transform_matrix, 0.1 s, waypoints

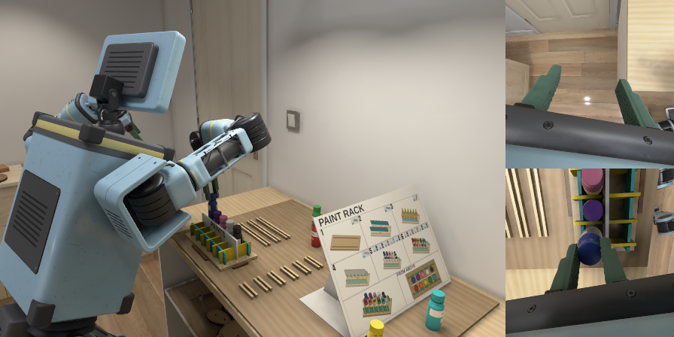R 435 -32 168, -2 -21 -98, -100 9 1, 27. L 414 396 339, 57 0 -82, -41 -86 -29, 70. Base. Camera -354 -932 651, 71 63 -30, 66 -75 -1
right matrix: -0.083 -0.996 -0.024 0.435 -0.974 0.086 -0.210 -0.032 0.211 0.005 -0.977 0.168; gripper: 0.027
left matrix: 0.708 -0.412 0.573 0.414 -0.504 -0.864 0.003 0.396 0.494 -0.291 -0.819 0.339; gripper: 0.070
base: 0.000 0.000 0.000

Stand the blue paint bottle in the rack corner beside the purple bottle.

right matrix: -0.083 -0.996 -0.023 0.432 -0.974 0.086 -0.209 -0.032 0.210 0.005 -0.978 0.162; gripper: 0.000
left matrix: 0.710 -0.412 0.571 0.414 -0.504 -0.864 0.003 0.396 0.492 -0.289 -0.821 0.339
